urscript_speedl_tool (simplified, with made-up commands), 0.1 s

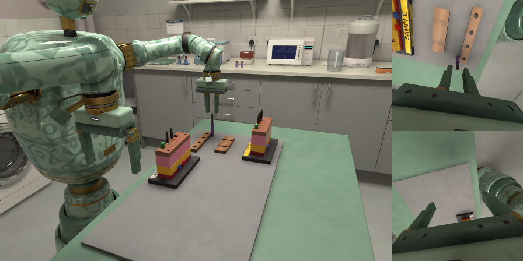R -188 281 505, 0 100 0, -92 0 39, 110. L 51 342 1009, 0 100 0, -92 0 39, 25. Base. Camera 468, -1 39 92, 100 3 0

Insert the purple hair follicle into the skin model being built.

right: speedl(in_tool([0.000, 0.000, 0.000, 0.00, 0.00, 0.00]), a=5)
right: rq_move(0)
left: speedl(in_tool([-0.003, 0.000, 0.093, 0.00, 0.00, 0.00]), a=5)
left: rq_move(196)
set_base([0.000, 0.000, 0.00])
